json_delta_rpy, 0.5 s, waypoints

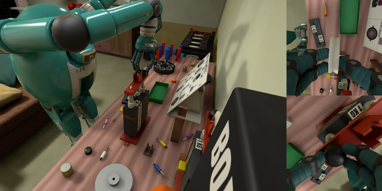R 463 0 312, -2 -11 -99, -59 -80 10, 22, tips 0 -20 145, 12 19 146, -12 19 146. L 413 214 412, -3 0 -100, 100 -1 -3, 9, tips 0 12 145, 12 -13 146, -12 -13 146. Base. Camera 675 -569 623, -28 75 -60, 93 37 4

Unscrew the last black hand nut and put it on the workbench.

{"right": {"position": {"x": 0.3, "y": -0.8, "z": 19.8}, "rotation": {"roll": 1.8, "pitch": -4.1, "yaw": -50.2}, "grip": 0.23, "thumb": {"thumb_x": 0.0, "thumb_y": -3.6, "thumb_z": 0.5}, "index": {"index_x": 0.0, "index_y": 4.0, "index_z": 0.7}, "middle": {"middle_x": 0.0, "middle_y": 4.2, "middle_z": 0.4}}, "left": {"position": {"x": 0.3, "y": -0.8, "z": 0.4}, "grip": 0.00, "thumb": {"thumb_x": 0.0, "thumb_y": -15.3, "thumb_z": -7.5}, "index": {"index_x": 0.0, "index_y": 11.9, "index_z": -4.6}, "middle": {"middle_x": 0.0, "middle_y": 11.3, "middle_z": -4.2}}, "base": {"forward": -0.5, "left": 0.3, "turn_left": 0.0}}
